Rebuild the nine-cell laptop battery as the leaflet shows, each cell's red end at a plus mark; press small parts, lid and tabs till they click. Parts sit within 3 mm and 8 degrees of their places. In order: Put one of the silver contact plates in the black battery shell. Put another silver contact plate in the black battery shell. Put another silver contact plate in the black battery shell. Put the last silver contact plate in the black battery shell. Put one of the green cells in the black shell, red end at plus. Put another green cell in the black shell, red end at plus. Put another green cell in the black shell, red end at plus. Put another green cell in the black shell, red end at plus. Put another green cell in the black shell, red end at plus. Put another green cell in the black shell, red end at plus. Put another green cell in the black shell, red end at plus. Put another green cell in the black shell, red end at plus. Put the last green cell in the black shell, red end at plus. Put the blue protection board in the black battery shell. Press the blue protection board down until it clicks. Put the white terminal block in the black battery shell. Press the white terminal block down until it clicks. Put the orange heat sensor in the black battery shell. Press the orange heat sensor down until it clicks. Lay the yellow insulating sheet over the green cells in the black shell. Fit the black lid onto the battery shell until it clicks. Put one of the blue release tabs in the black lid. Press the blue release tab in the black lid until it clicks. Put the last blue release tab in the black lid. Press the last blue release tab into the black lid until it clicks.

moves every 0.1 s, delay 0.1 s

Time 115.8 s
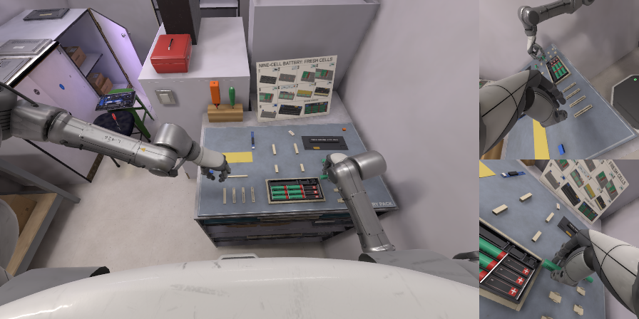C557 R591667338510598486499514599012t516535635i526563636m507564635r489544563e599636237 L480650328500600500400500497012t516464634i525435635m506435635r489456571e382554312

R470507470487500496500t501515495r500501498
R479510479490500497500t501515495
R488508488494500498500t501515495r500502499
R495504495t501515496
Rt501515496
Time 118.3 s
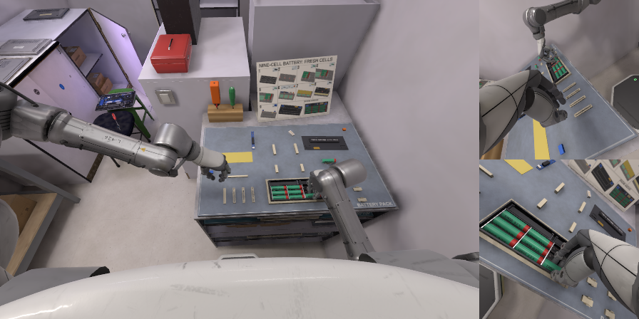C557 R577675323502594466496534594012t516535634i526563636m507564635r489547560e592639233 L480650328500600500400500497012t516464634i525435635m506435635r489456571e382554312

Rt499514496i499492497
Rt500507498i499496499m500498499
Rt500499500i499500500m500501500
Ri500501500
Rt500499500
R500500499t500498500i500501500m500501500
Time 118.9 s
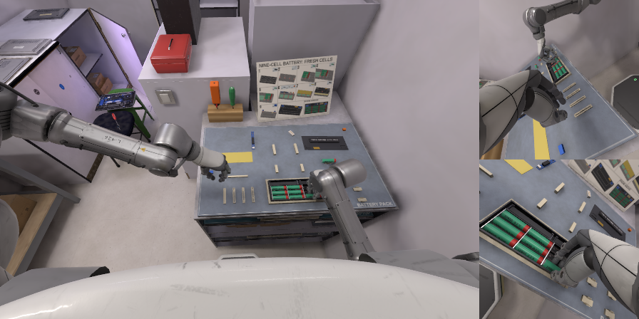C557 R577675323502594466496534594014t516535634i525564636m507564635r489547560e592639233 L480650328500600500400500497012t516464634i525435635m506435635r489456571e382554312

Rt500498500i500502500m500502500
Rt499495500i500504500m500504500
Rt499495500
Rt499495500
Rt500499500i500502500m500501500r500499503
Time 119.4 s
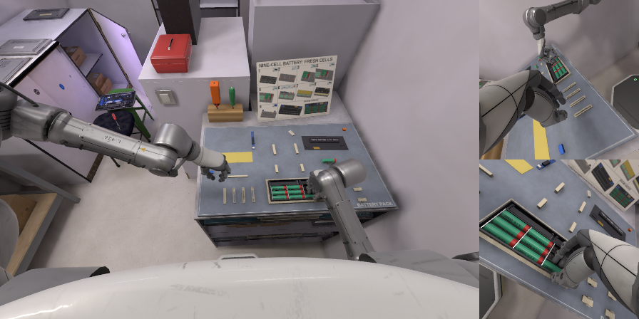C557 R577675323502594466496534594022t515530634i526568636m507568635r489547560e592639233 L480650328500600500400500497012t516464634i525435635m506435635r489456571e382554312

R501492500500495500500t500502500i500502499r500499506
R503480501500487500500
R510476506501475500500t500503500r500499506
R518480511501462501500r500498505
R524486513501455501500i500499500r500498504e549473524
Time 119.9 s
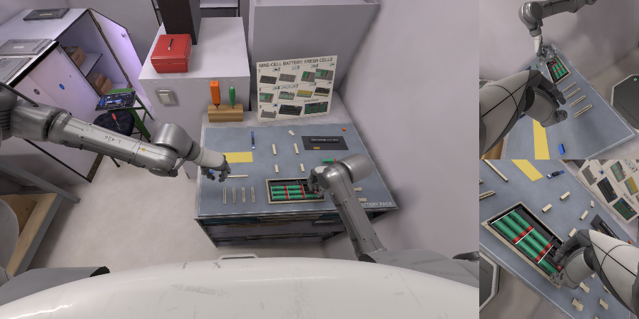C557 R579669324509594468477534591023t515531634i526570635m507569635r489545567e600636236 L480650328500600500400500497012t516464634i525435635m506435635r489456571e382554312

R526491514501452502500r500499503e546470525
R526495514501451502500e542469526
R525496513501451502500e537468528
R524496512501452502500e531469529
R525497512500452502500e525470531
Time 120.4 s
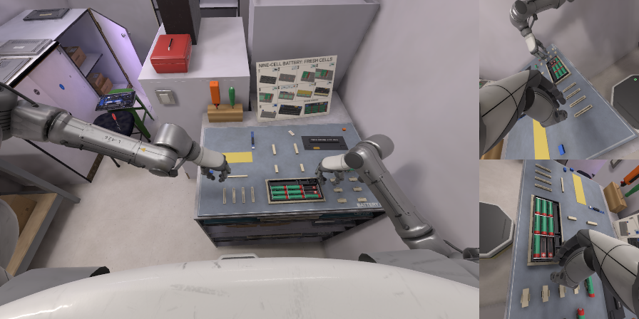C557 R593665332529595487414532540021t515532634i526569635m507569635r489544571e623621249 L480650328500600500400500497012t516464634i525435635m506435635r489456571e381554312

R526498512499451502500e519472533
R526499513499451503500
R526499513499452502500
R526499513499452501500
R527500513499451501500
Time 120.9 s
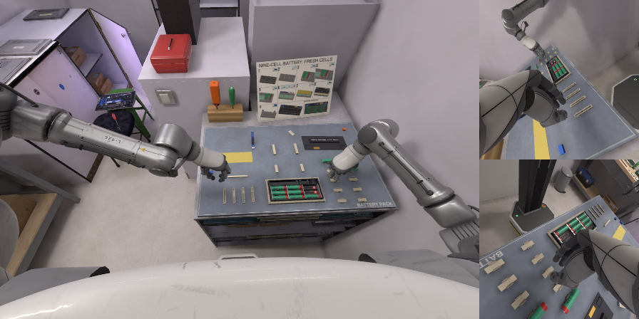C557 R606665341526596513415529456021t515532634i526569635m507569635r489544571e633606264 L480650328500600500400500497012t516464634i525435635m506435635r489456571e381554312

R527501514499451501500
R527501514499454501500e503475529
R527502514499458500500e502478526
R523504512499465499500e500482521
R515507508499473499500e499486517
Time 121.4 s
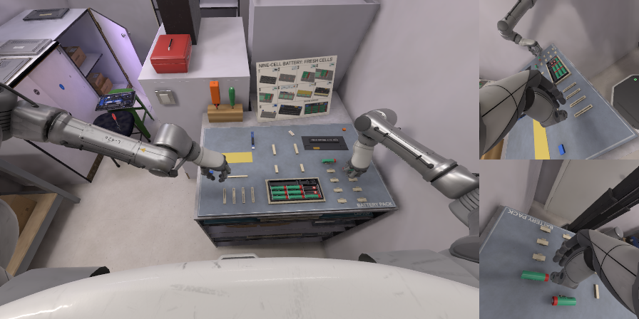C557 R620667349505597525478526406021t515532634i526569635m507569635r489544571e636593279 L480650328500600500400500497012t516464634i525435635m506435635r489456571e381554311

R508505504500483499500e499492511
R502502500
hold
hold
hold
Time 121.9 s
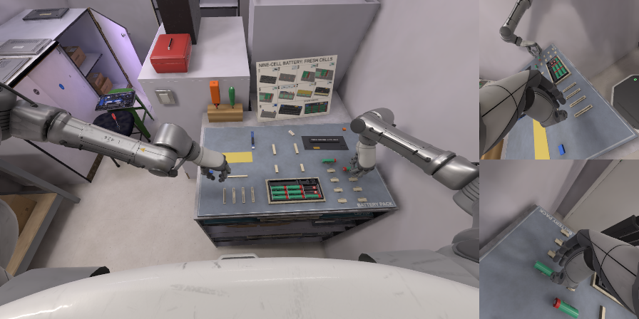C557 R625669351499597525505525403021t515532634i526569635m507569635r489544571e636589282 L480650328500600500400500497012t516464634i525435635m506435635r489456571e381554311

R499499499500500500500
R500500500t500499500i500501500m500501500
R504506501
R508512503
R505513503
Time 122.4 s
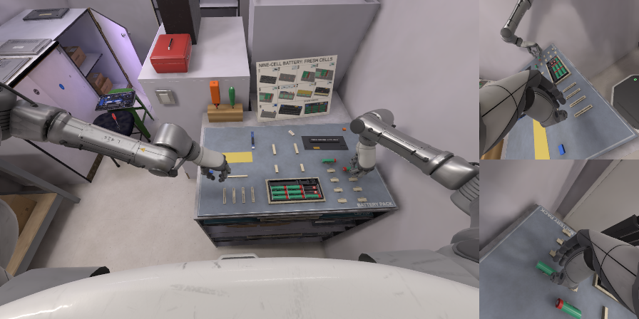C557 R626671352499597525505525403023t515531634i526570635m507570635r489544571e635590283 L480650328500600500400500497012t516464634i525435635m506435635r489456571e381554311

R501511502
R499508501
R499505501
hold
hold
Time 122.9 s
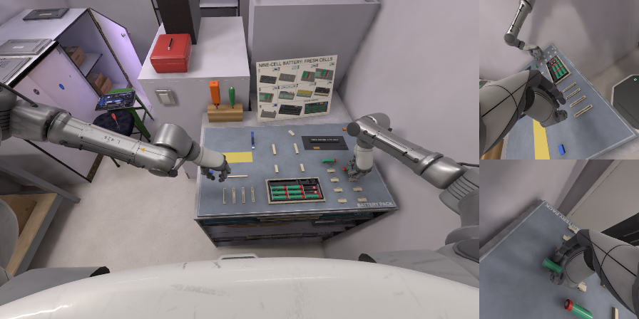C557 R627677354499597525505525403023t515531634i526570635m507570635r489544571e632592285 L480650328500600500400500497012t516464634i525435635m506435635r489456571e381554311

hold
Rt501504500i500497500m500497500
Rt501505500i500496500m500496500
Ri500496500m500496500
Rt501504500i500495500m500495500
Rt500499500i500495500m500498500
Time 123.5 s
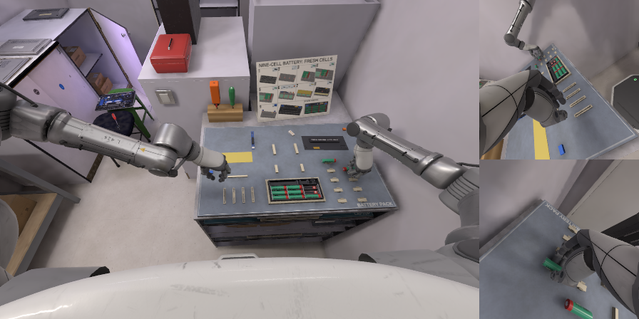C557 R627677354499597525505525403016t516535634i526567635m507567635r489544571e632592285 L480650328500600500400500497012t516464634i525435635m506435635r489456571e381554311

Rt500503499i499499499
Rt501509497i499498498m499497498r500500498
Rt502515495i498496498m499495497r500500497
R497491498500505500500t501515495i499494498m499494497r500500497
R494480496500513501500t501513496r500500497
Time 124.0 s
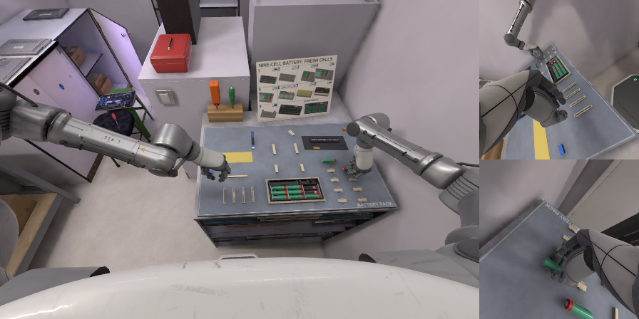C557 R627677354499597525504525403013t516536634i525566635m506565635r489544569e632592285 L480650328500600500400500497012t516464634i525435635m506435635r489456571e381554311

R487476493501525501500t501512497i499493498r500500497
R478480488501538502500t500512497r500500497
R471486485501546503500t500512496r500500497
R470491484501548503500t500512496r500501497
R470495485501548503500t500512496r500501497
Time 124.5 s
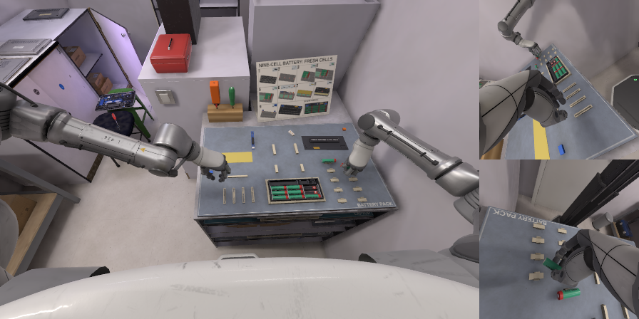C557 R618667349512596524447526420013t516537634i525566635m506565635r489544565e636592278 L480650328500600500400500497012t516464634i525435635m506435635r489456571e381554311

R471497485502549503500t500512496r500501497
R472497486503549503500t500512496
R472498486503549502500t500512496r500501498
R472499486503549501500t500512496e494522464
R472499487503549500500t500512496r499502499e488529464
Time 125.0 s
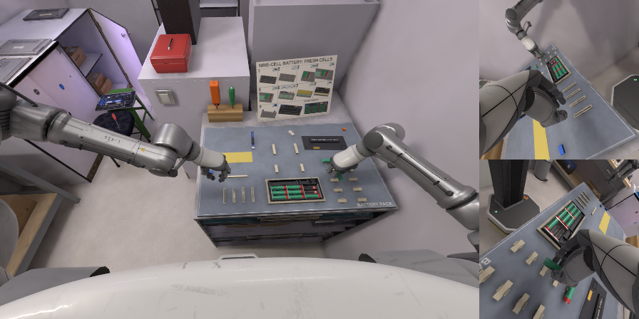C557 R603666341526596510404526494013t516537634i525566635m506565635r489545561e639598261 L480650328500600500400500497012t516464634i525435635m506435635r489456571e381554312

R472500487504549500500t499512496e481534465
R472501487504549499500t499512496e472540468
R471501486503549498500t499512496e461544473
R471501486503549498500t499512496e452546478
R471502486502546497500t499512496e446544484
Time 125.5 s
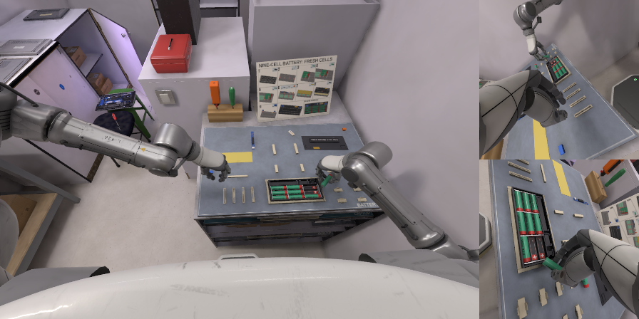C557 R589667334527596489437526573013t516537634i525566635m506565635r488547560e627617243 L480650328500600500400500497012t516464634i525435635m506435635r489456571e381554312

R472503487501543497500t499512496
R477505489501536497500t499512496
R483508491501528497500t499512496
R490507494500517498500t498512496
R496503497500507499500t498512496
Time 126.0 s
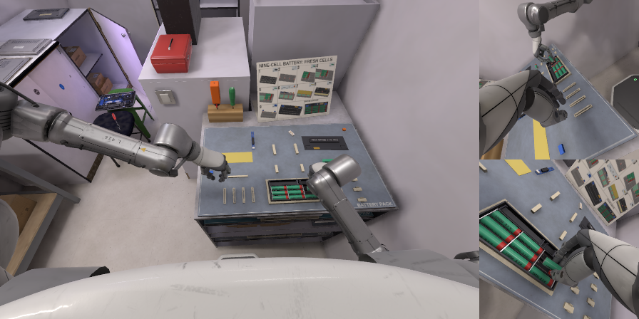C557 R578670328518595476496525597013t516537634i525566635m506565635r488547560e602635237 L480650328500600500400500497012t516464634i525435635m506435635r489456571e382554312

Rt498512496
Rt498512496
Rt498512496
R500502499t498512496
R500506498t498512496
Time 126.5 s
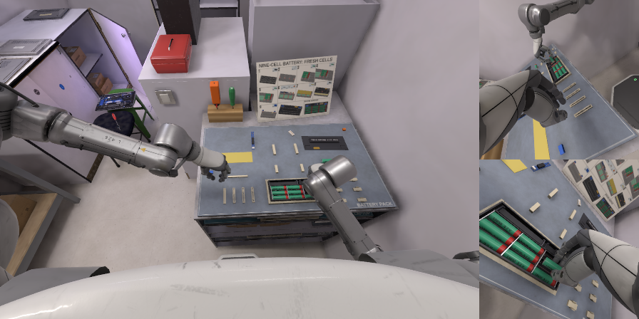C557 R577671328518595475499525597013t516537634i525566635m506565635r488547560e599636237 L480650328500600500400500497012t516464634i525435635m506435635r489456571e382554312

R500507498t498512496
R499505498t497512496
R498503499t497512496
R498501499t497512496
R498500499500500501500t497512496
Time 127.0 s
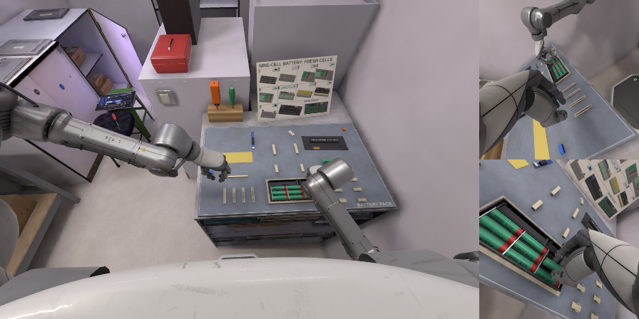C557 R577674328518595475499525597013t516537634i525566635m506565635r488547560e599637236 L480650328500600500400500497012t516464634i525435635m506435635r489456571e382554312

R498499499500500503500t497511496
R500499499500500506500t497511496
R502499499499500509500t497512496
R503500499499500510500t497512497
R503501499500500510500t496512497m500495498
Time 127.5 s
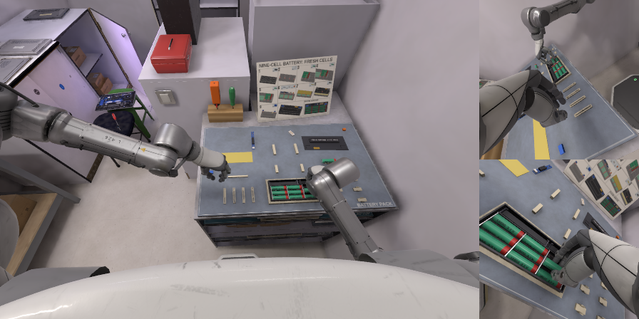C557 R576674328508596474497526596013t516536634i525565635m506565635r488547560e599636235 L480650328500600500400500497012t516464634i525435635m506435635r489456571e382554312

R502502499500500507500t496512496
R501503499500500502500t496512496
Rt496512496
Rt496512496
Rt496512496
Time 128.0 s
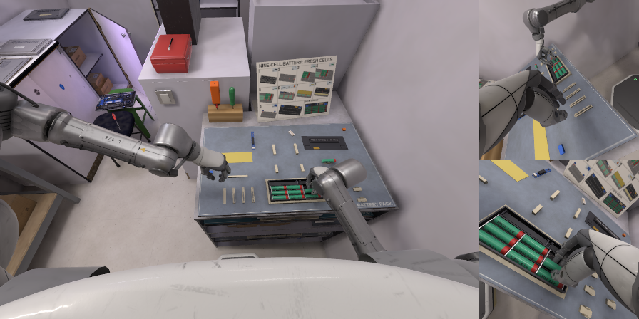C557 R577675328501596474495526596013t516536634i525565635m506565635r488547560e600636233 L480650328500600500400500497012t516464634i525435635m506435635r489456571e382554312

Rt496512496
R500500499t496511496
Rt498505498i500497499m500498499
Rt500500501i500501500m500501500
Rt500499500
Ri500501500m500501500
Rt500500499i500501500m500501500
Rt500498500i500502500m500503500
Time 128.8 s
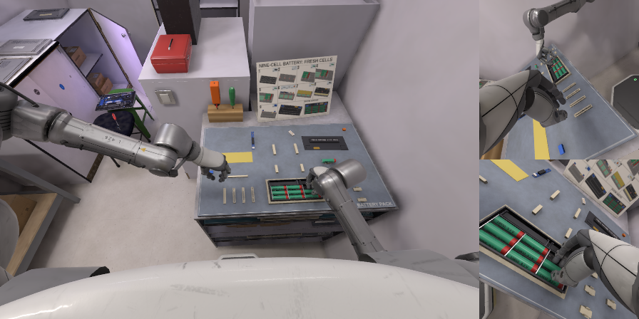C557 R577675328501597474495526596015t516535634i525566635m506566635r488547560e600636233 L480650328500600500400500497012t516464634i525435635m506435635r489456571e382554312

hold
hold
R502490502501500500500m500503501
R506475507503500500500
R517472519506500500500t500499500r500498503
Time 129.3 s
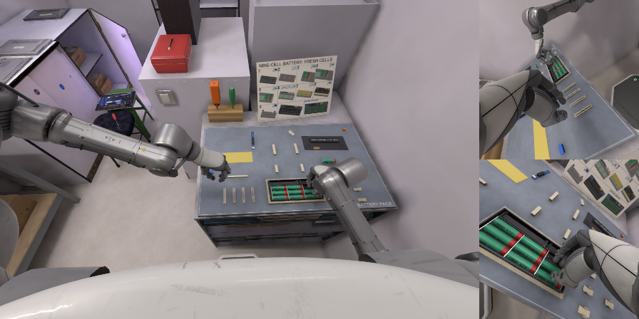C557 R578673329501597475495525597019t516533634i525568635m506569635r488547560e600636234 L480650328500600500400500497012t516464634i525435635m506435635r489456571e382554312

R531479534509500500500i500501500r500499505
R540489544512500500500t500499500r500499506
R543495548513501501500r501499506
R542500547513501501500r501499505
R539503543513500500500t500499500r501498504
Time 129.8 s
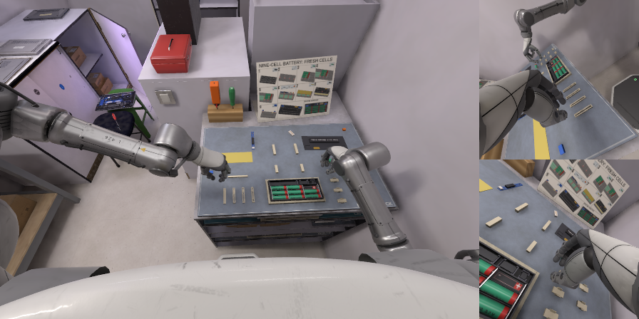C557 R595665350500600493495507600021t516532634i525569635m506570635r489545567e608632243 L480650328500600500400500497012t516464634i525435635m506435635r489456571e381554312

R531506534511500500500r500499503
R522510524508500500500
R513509513
R505504504503501499500
hold
